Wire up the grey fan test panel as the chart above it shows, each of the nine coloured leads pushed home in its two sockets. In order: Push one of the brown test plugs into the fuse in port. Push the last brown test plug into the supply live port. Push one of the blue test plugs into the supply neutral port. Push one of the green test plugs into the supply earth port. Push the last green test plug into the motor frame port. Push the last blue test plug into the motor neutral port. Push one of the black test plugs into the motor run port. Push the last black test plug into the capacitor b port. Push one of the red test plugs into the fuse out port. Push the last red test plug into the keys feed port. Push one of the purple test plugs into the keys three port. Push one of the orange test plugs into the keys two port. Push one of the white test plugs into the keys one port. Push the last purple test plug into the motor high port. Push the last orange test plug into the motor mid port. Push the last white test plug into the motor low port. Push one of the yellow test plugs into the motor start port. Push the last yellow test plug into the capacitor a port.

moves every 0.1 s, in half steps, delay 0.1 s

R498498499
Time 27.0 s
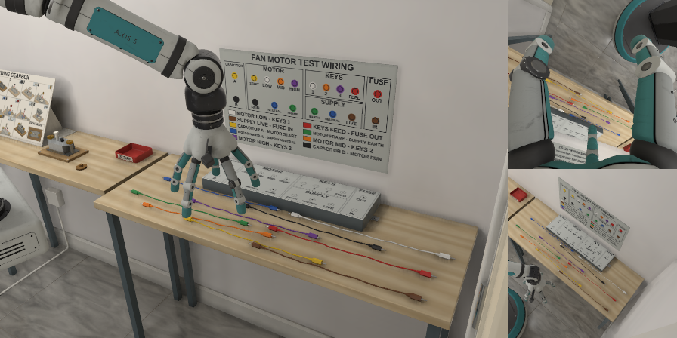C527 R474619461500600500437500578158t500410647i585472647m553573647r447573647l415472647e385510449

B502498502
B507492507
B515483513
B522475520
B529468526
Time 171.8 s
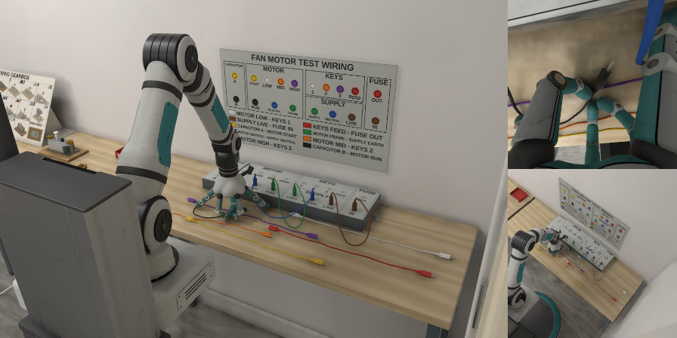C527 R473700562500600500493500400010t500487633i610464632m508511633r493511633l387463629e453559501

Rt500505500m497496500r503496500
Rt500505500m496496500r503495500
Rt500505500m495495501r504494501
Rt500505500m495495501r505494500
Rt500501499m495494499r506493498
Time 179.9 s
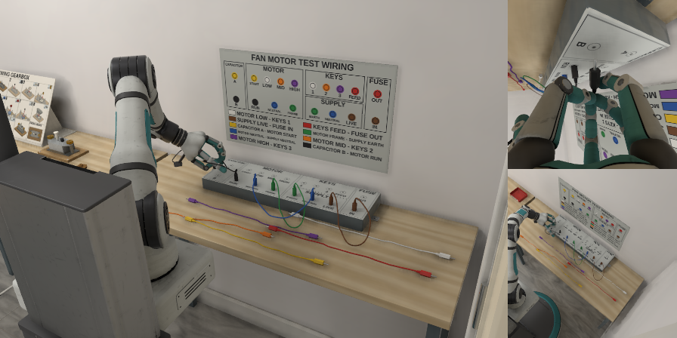C527 R465673605580559511547427550000t500494634i527492648m505505637r494504637l388464630e426574518

hold
Ri501500499
Ri501500499
hold
R502500497498500499500
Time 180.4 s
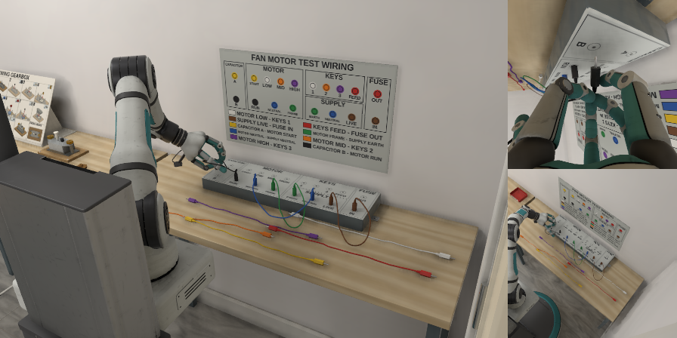C527 R465673605580559511547427550000t500494635i529491647m505505636r494504637l388464630e426574518

R506502499498500496500
R507508500500500493500
R507514500500500493500
R504516498499500494500
R502510497
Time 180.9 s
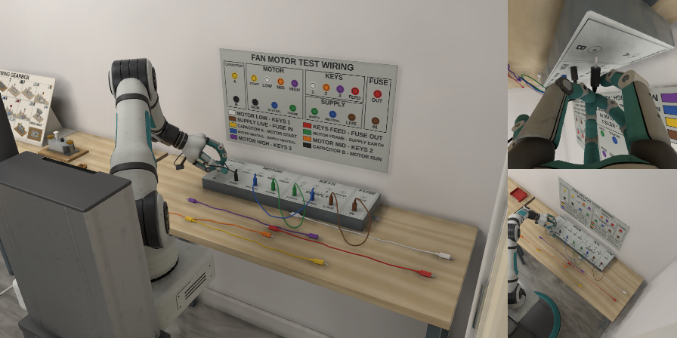C527 R467676606583555510543425551000t500494635i529491647m505505636r494504637l388464630e425578521

R502504497
R502504497
hold
hold
hold
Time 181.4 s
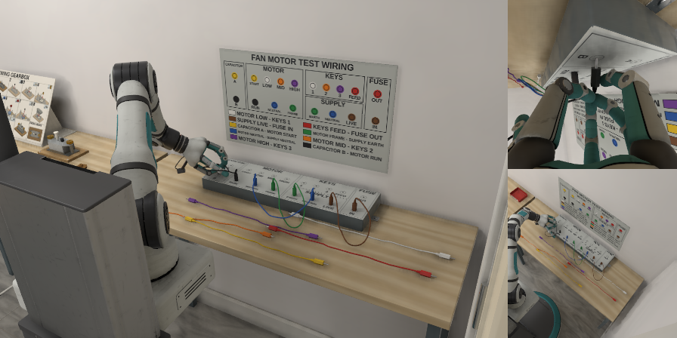C527 R467678606583554510543425551000t500494635i529491647m505505636r494504637l388464630e425578521

R499498497
hold
hold
R496496499
R487494501
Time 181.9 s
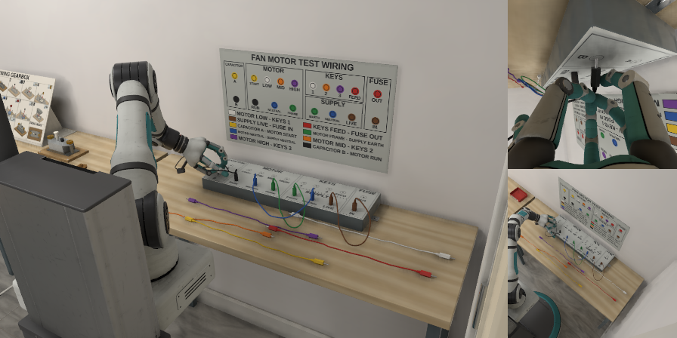C527 R467678606583554510543425551000t500494635i529491647m505505636r494504637l388464630e425578521

R484492502
R486494503
R486496503
R486496503
R484496502
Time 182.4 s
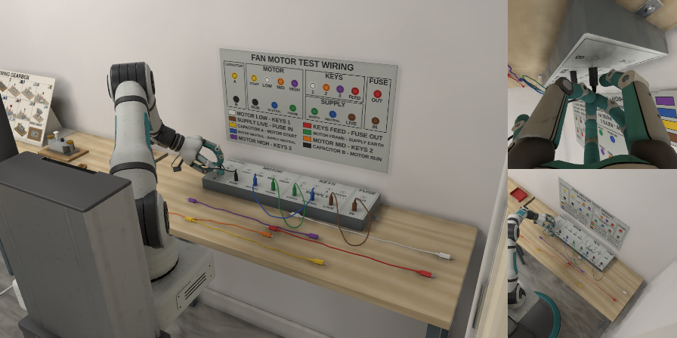C527 R463676607583554510543425551000t500494635i529491647m505505636r494504637l388464630e423579521

R487498501
R493502500501500503500
R499508497
R503512495501500506500
R503516495501500506500
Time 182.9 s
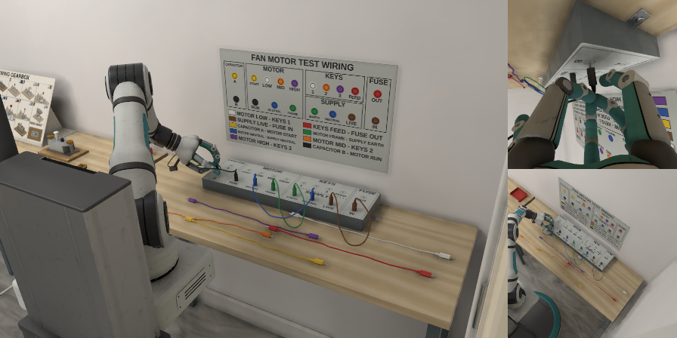C527 R460677607582556510544426551000t500494634i529491647m505505636r494504637l388464630e422579522

R502516497501500506500
R501516496501500506500
R502516494
R503518495
R502518497
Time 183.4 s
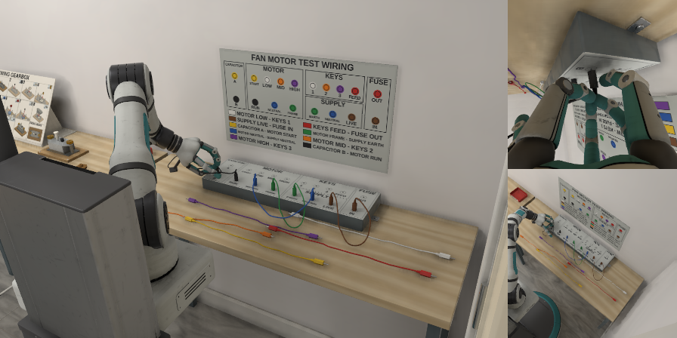C527 R460679607580558511547427549000t500494634i529491647m504505636r494505637l388464630e423579522

R502516497
hold
hold
R501506498t500503496i534489505m496495494r506496493
R501500498t500495498i575475489m501503496r500504494
R499498497t500491498i569477486m505507497r498507494
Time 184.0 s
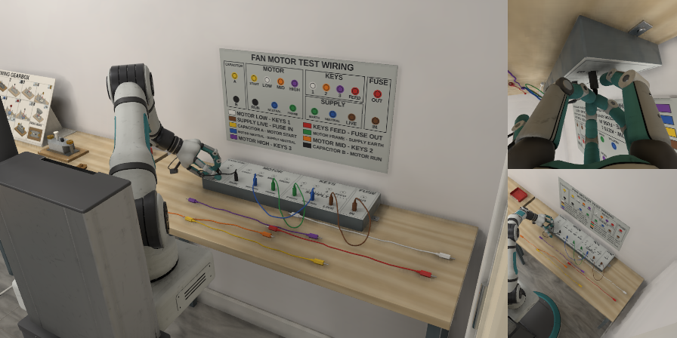C527 R460680607580558511547427550000t500494634i544487652m504506636r494506637l388464630e423579522

R498500496t500487498i559476479m507509496r496510494
R492500497t500493500i553474473m504506499r498506499
R487498498i551469465m501502500
R479476495t500501501i516491486r500500502
R471464492i500498499m499499501
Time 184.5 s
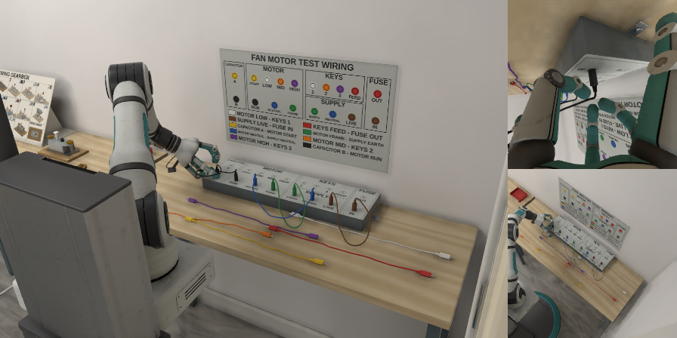C527 R458678607580559511547427550018t500483632i617462624m510514632r490514632l388464630e422578520

R467456492499500504500i495502505r500499501
R466452494498500513500i496502505
R476438493496500531500
R486430493496502545500
R505452486500506539500
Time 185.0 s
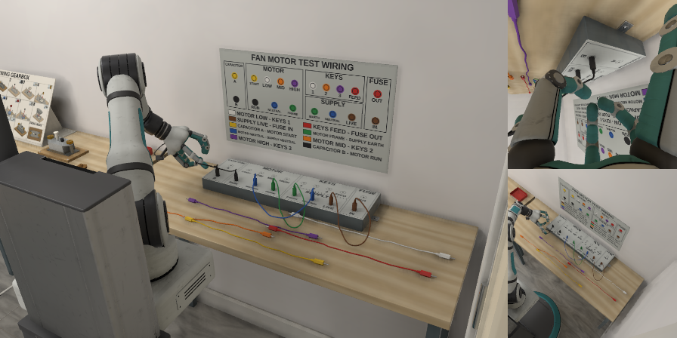C527 R450665605570571509558436551016t500484633i614463628m509513633r490513633l389464630e424567512

R522484479505510525500
R543500466509518523500l496498497
R560500451511526530500l495498496
R569500441512530535500l495498496
R574502437512534535500l496499496
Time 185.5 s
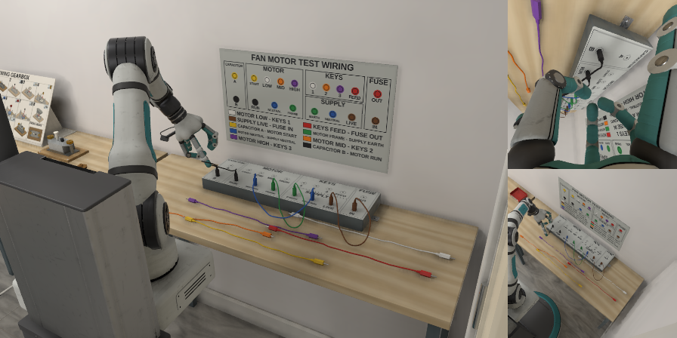C527 R459663597548588506581453536016t500484633i613464629m509513633r490513633l390463631e434557502

R576504435513538531500l494499495
R577504434512540525500l491499492
R577504429509540518500l486499489
R580504426508542513500l482499485
R580506426506542509500l479500482
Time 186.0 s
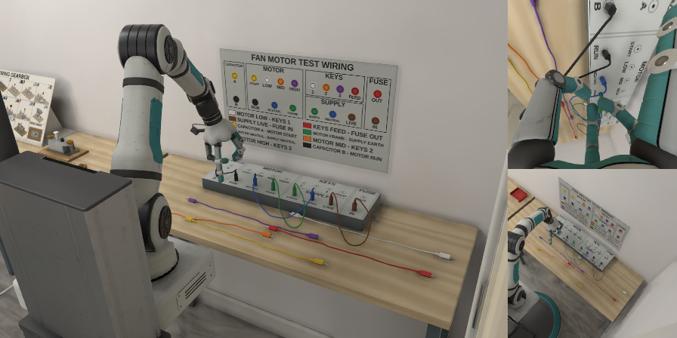C527 R479665581528596505596472498016t500484633i613464629m509513633r490513633l393463633e445551491

R578506435509542508500l497500498
R577508436510544507500l505501505
R577506434508544506500
R577506434507544507500
R578506435509544508500
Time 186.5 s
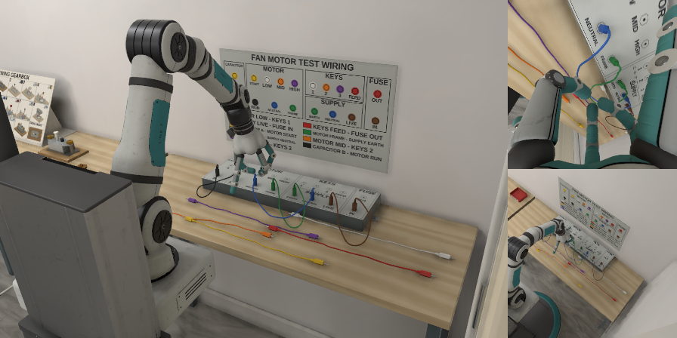C527 R500667563522597503588481457016t500484633i613464629m509513633r490513633l386463628e452549483

R579506433508544506500
R578506432508544506500
R577506434507546507500
R577506434505546506500
R578508435505544506500
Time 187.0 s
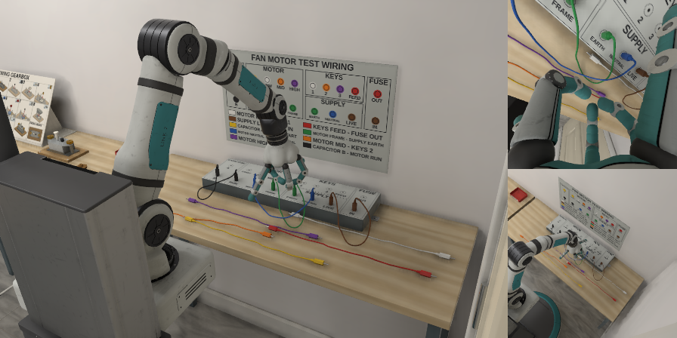C527 R523669544515599503560493420016t500484633i613464629m509513633r490513633l387464629e460549478

R578506435505544506500
R577506434505546506500
R576506435504546505500
R576506435504544505500
R577508434503544507500
